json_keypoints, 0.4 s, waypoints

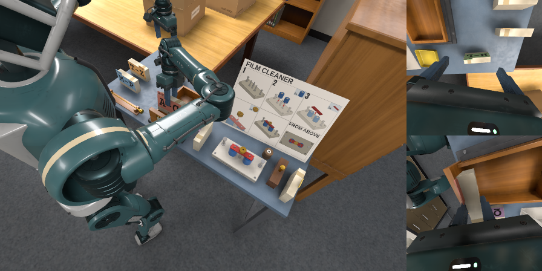R 376 29 153, -21 -20 -96, 94 22 -25, 28. L 519 257 244, 0 0 -100, 0 100 0, 110. Base. Camera 74 -459 771, 40 38 -83, 76 -65 7
{"right": {"points": [401.0, 53.0, 268.0, 353.2, 23.4, 159.3, 398.2, 34.1, 147.1]}, "left": {"points": [519.4, 257.3, 364.2, 519.3, 322.3, 244.1, 519.4, 192.3, 244.2]}, "base": [0.0, 0.0, 0.000]}

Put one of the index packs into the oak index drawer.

{"right": {"points": [393.0, 53.0, 258.0, 358.1, 26.0, 145.9, 378.3, 30.8, 140.5]}, "left": {"points": [519.2, 257.5, 364.3, 519.1, 322.4, 244.2, 519.2, 192.4, 244.3]}, "base": [0.0, -0.1, 0.000]}
